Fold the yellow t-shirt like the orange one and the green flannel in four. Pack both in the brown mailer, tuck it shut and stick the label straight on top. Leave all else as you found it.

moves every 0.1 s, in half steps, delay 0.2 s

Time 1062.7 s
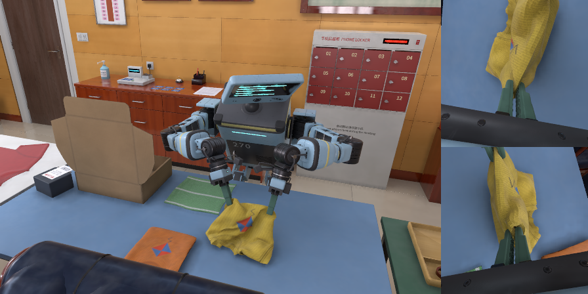C524 R512665486530585457471465411004e448634569 L545667475476593471526534590007e626626525

R512538534520500494500 L512540534520500494500
R512540534521500496500 L510538532521500493500
R510540532523500497500 L510538532521500493500
R510540532525500500500 L510540532521500493500
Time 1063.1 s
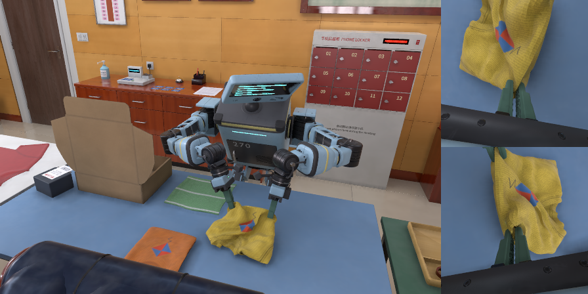C524 R515675495535589472469483406004e447640569 L548677483481597487527517595007e626630525

R510542532527500501500 L510540532524500493500
R510542530525500503500 L509540531524500493500e491512497
R509540528524500501500 L509536528521500493500
R506524517514500500500 L506522517513500496500
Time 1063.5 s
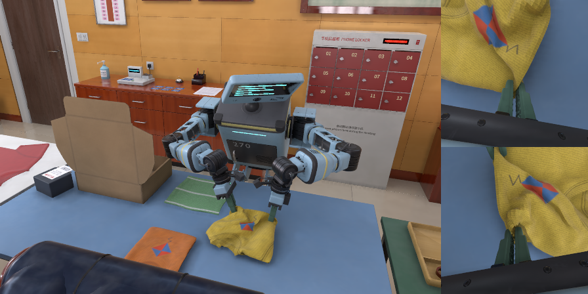C524 R517683501535593487469498405004e450642568 L550685490486599502528502596007e625633525

L501508507
hold
hold
hold
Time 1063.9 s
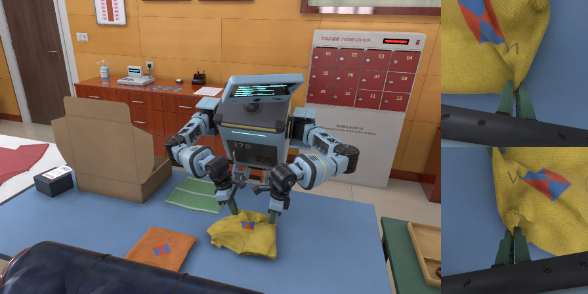C524 R518688505535594497469509405004e452645567 L551690494490599512527491596007e624635524

hold
hold
L501502499
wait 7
R500498500501500501526 L500498500500500500523
R500494503501500501530 L500494503500500500527
R504490513500500500500 L504488513
R509486523e484492507 L507486524
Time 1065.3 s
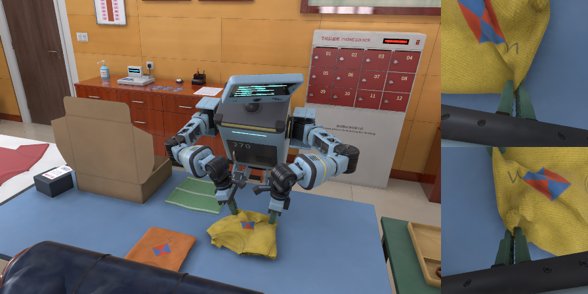C524 R518688505535594497469509405009e452645567 L551690494490599512527491596012e624635524

R510484530e483488506 L507484530
R509480531 L509480531
R509472525 L509472525
R506456517500500500506 L507458518500500500506
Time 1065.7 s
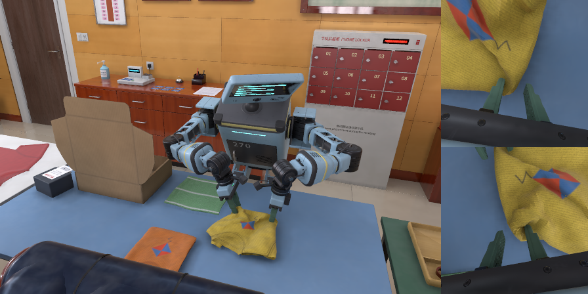C524 R519685509535594497469508405034e450643568 L552687498490599512527491596034e627633525

R503440508 L501440510
R500432500 L497432500e496464501
R500456497 L497456497e494476500
R500486497 L501486499e496496499
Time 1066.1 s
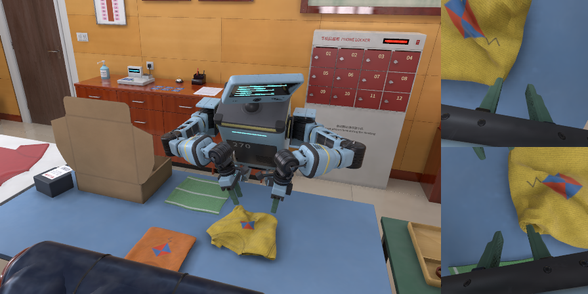C524 R521676513535594497469508405040e448639569 L554677502490599511527492596040e630630526

hold
R500500500
hold
hold
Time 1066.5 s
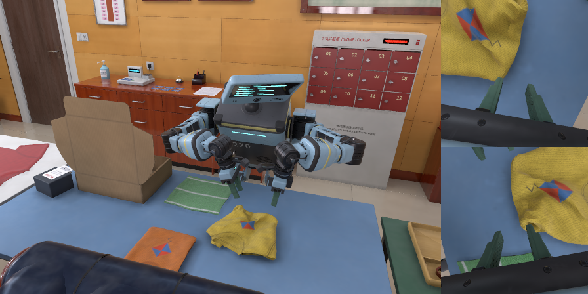C524 R521670512535594497469508405040e449636568 L554672502490599512527491596040e629627526

hold
R487490482496510504507 L497488472494494500508
R476480465492520509515 L494474443487488501515
R471478458490522510500 L492466434484486504500e483476497
